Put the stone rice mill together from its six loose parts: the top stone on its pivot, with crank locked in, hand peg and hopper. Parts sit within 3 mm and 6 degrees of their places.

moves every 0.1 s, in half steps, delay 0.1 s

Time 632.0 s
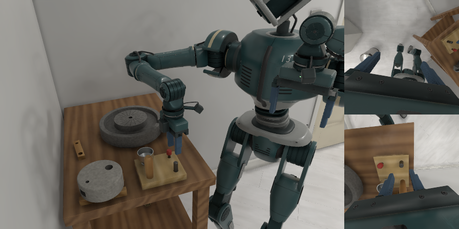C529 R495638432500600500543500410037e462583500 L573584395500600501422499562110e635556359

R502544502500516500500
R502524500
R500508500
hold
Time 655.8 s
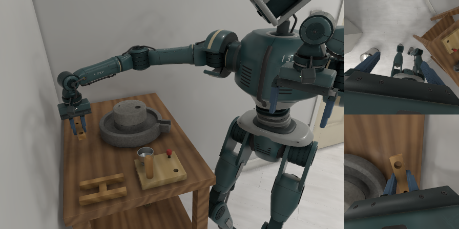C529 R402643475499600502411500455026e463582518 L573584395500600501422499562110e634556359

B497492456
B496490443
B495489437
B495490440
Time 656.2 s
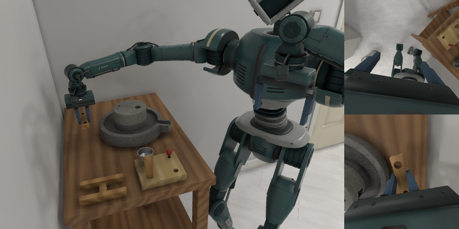C529 R401643500499600502406500466026e467582536 L561584400500600501430499571110e618556358

B496491448
B497494461
B498497479
hold
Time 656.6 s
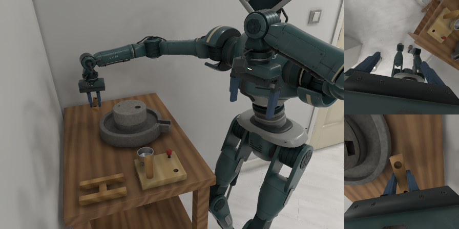C529 R405643534500600501402500482026e476582559 L547584410500600500442500581110e597556359

hold
hold
hold
hold
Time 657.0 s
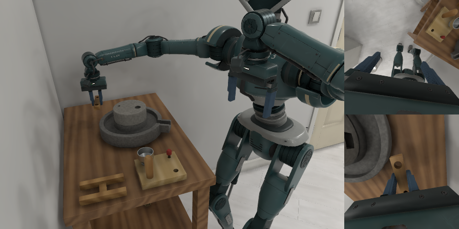C529 R406643536500600502402500482026e476582560 L547584410500600501442499582110e596556359

hold
R500498500500502500500
R500496500500508500500
R500492500500516500500
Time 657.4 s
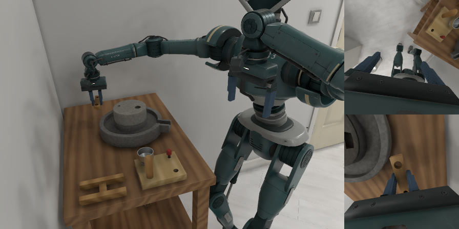C529 R406643536500600502401500483026e476582560 L547584411500600501442499582110e596556359

R501488497500524500500
R501486497500532500500
R500486496500536500500
R500488494500536500500
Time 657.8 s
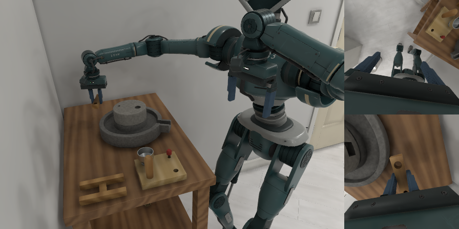C529 R406641536500600502400500500026e476581560 L547584411500600501442499582110e596556359

R501488491500536500500
R501490491500536500500
R500492489500536500500
R501494487500536500500
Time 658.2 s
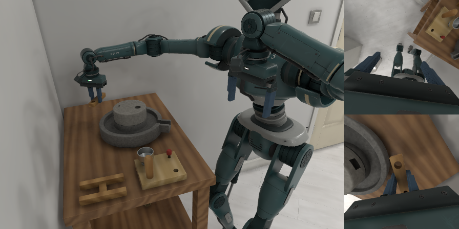C529 R406638534500600502404500528026e476581560 L547584411500600501442499582110e596556359

R502496484500536500500
R502498484500536500500
R502500484500536500500
R501500482500538500500
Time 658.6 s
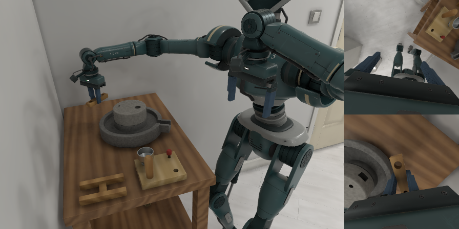C529 R406637531500600502415499553026e476581559 L547584411500600501442499582110e596556359

R501500482500538500500
R501500482500536500500
R501500482500536500500
R503500481500536500500
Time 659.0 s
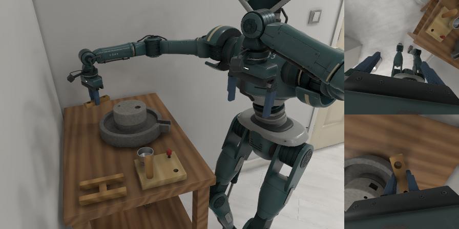C529 R407637527500600502433499574026e475581557 L547584411500600501442499582110e596556359

R503502481500536500500
R502502484498536501500
R503504486498536501500
R504504488500536500500
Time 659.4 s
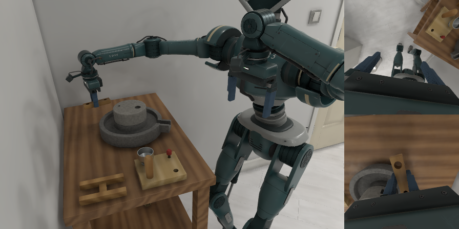C529 R407638523500600501456499590026e474582556 L547584411500600501442499582110e596556359

R504506488500536500500
R504508490500536500500
R505510491500536500500
R506512493500536500500
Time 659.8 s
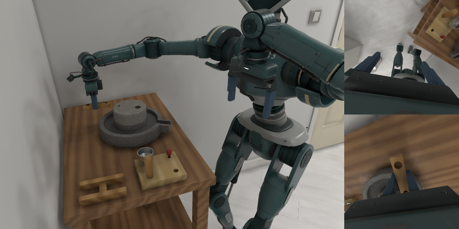C529 R408639521500600501482499598026e474582555 L547584411500600501442499582110e596556359

R506512493500536500500
R507512495500536500500
R506512498500530500500
R506510500500522500500
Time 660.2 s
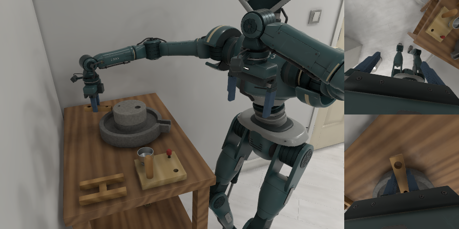C529 R409642519500600501509499600026e474584556 L547584411500600501442499582110e596556359

R506506500500512500500
R508502499500506500500
hold
hold
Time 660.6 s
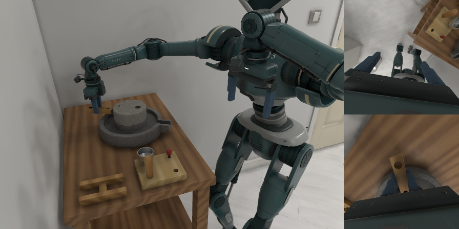C529 R411643519500600501520499598026e475584557 L547584411500600501442499582110e596556359

hold
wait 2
R499500498
hold
hold
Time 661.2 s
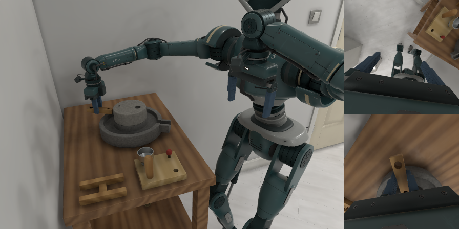C529 R411643519500600501520499598026e475584557 L547584411500600501442499582110e596556359

hold
R508500499
R514500497
R516500496
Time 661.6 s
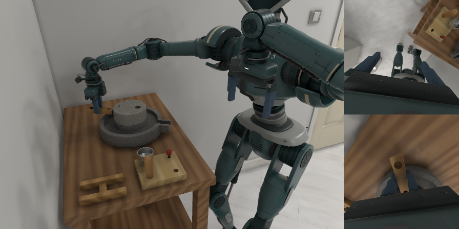C529 R412643518500600501520499598026e475584557 L547584411500600501442499582110e596556359

R518500497
R525500497
R530500494
R534500493
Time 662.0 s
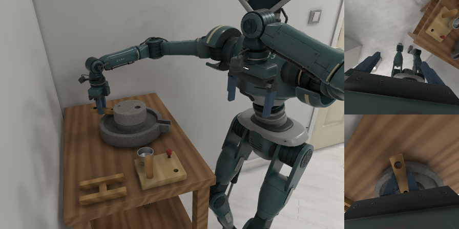C529 R416643517499600501520499598026e477584561 L547584411500600501442499582110e596556359

R535500495
R534500493499500498500
R530500494
R518500497
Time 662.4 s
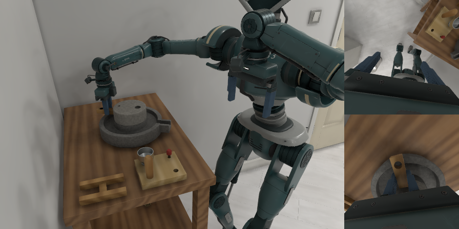C529 R423643516500600501520499598026e479584565 L547584411500600501442499582110e596556359

hold
hold
hold
R506502498501500497517
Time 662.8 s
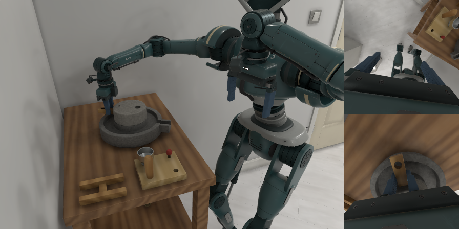C529 R424643516499600501521499598026e480583566 L546584411500600501442499582110e596556359

hold
R502500499500500500500
hold
R500488500
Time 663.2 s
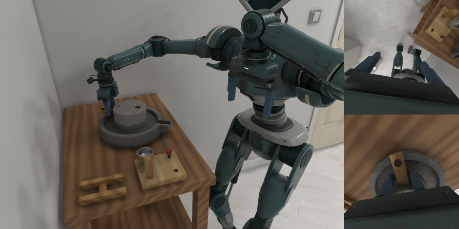C529 R425643516500600501521499598043e480584566 L547584411500600501442499582110e596556359

R500464500
R503438497
R510418492e499470503
R525418477500498500500e497472499
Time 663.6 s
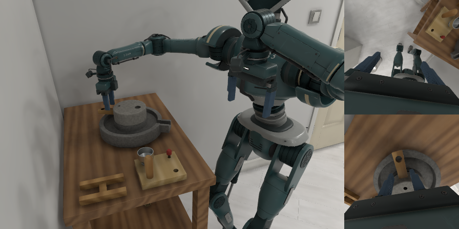C529 R425634515500600501521499598043e480582566 L547584411500600501442499582110e596556359

R547432457
R566464439
R573496430
R576518426
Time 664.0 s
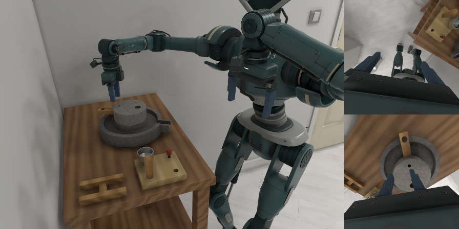C529 R436622505499600501520499598043e479578566 L547584411500600501442499582110e596556359

R577526428
R577528428
R575530429
R576530426
